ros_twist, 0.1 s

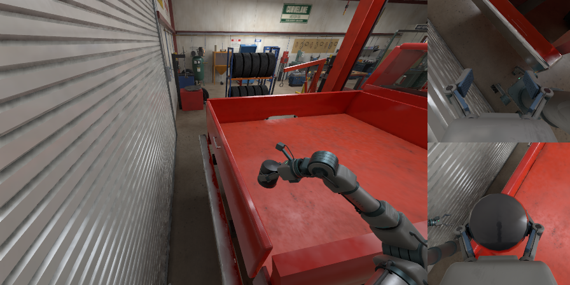R 457 -314 1410, 59 37 -72, 53 -85 0, 79. L 253 135 836, 54 -46 -70, -64 -77 0, 96. Base. Head -10 35. Camera 77 -15 1870, 80 -14 -58, -17 -98 0

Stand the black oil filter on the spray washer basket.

right_twist: {linear: {x: -0.010, y: -0.001, z: 0.003}, angular: {x: 0.00, y: 0.00, z: 0.00}}
right_gripper: {position: 0.069}
left_twist: {linear: {x: -0.006, y: 0.000, z: 0.002}, angular: {x: 0.00, y: 0.00, z: 0.00}}
left_gripper: {position: 0.096}
cmd_vel: {linear: {x: 0.017, y: -0.002}, angular: {z: 0.00}}
head: {pan: 0.00, tilt: 0.00}
